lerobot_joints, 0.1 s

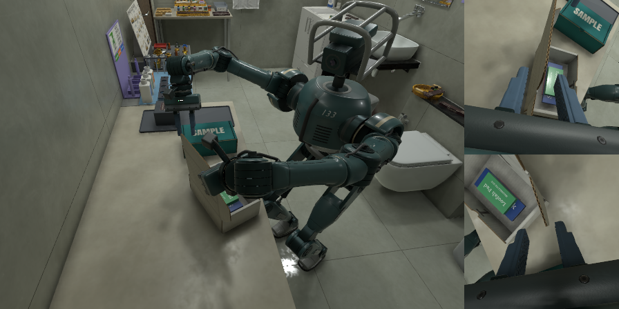R joints 117 36 -99 73 -59 83 -17, 556 -157 1020, 14 36 -92, 83 -56 -10, 34. L joints 111 18 -99 27 -27 96 -66, 606 117 1086, -6 -78 -62, -99 -1 11, 34. Torso joints 247. Base. Camera 822 517 1525, -43 -63 -65, -84 54 2
{"right_j1.pos": 117.1, "right_j2.pos": 36.0, "right_j3.pos": -99.2, "right_j4.pos": 73.2, "right_j5.pos": -59.1, "right_j6.pos": 83.4, "right_j7.pos": -16.8, "right_grip.pos": 31, "left_j1.pos": 110.6, "left_j2.pos": 18.0, "left_j3.pos": -98.5, "left_j4.pos": 27.1, "left_j5.pos": -27.0, "left_j6.pos": 96.4, "left_j7.pos": -66.3, "left_grip.pos": 31, "t1.pos": 247.0, "forward.pos": 0.0, "left.pos": 0.0, "turn_left.pos": 0.0}

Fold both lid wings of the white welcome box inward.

{"right_j1.pos": 113.4, "right_j2.pos": 34.7, "right_j3.pos": -99.1, "right_j4.pos": 72.1, "right_j5.pos": -59.7, "right_j6.pos": 81.2, "right_j7.pos": -20.6, "right_grip.pos": 31, "left_j1.pos": 109.5, "left_j2.pos": 20.3, "left_j3.pos": -98.4, "left_j4.pos": 36.6, "left_j5.pos": -27.5, "left_j6.pos": 89.1, "left_j7.pos": -63.5, "left_grip.pos": 31, "t1.pos": 247.0, "forward.pos": 0.0, "left.pos": 0.0, "turn_left.pos": 0.0}
